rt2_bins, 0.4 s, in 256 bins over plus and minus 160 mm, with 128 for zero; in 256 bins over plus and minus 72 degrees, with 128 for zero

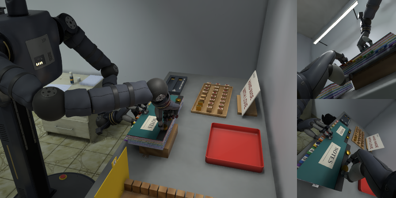R 618 5 893, 0 0 -100, 9 100 0, 9, tips 15 30 124, 15 64 125, 7 45 63, -10 41 56, -22 41 51. L 501 114 848, 99 2 -17, -17 -1 -99, 34, tips 15 -21 124, 23 -71 125, 6 -71 125, -11 -43 55, -22 -42 51. Base. Camera 846 -816 1433, -29 84 -45, 95 32 -2

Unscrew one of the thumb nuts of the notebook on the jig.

0 128 128 128 128 128 129 255 126 121 130 127 135 130 128 128 128 128 129 127 128 128 128 128 128 128 128 128 128 202 128 129 128 128 129 128 128 128 128 128 128 128 128 128 128 128 128 128
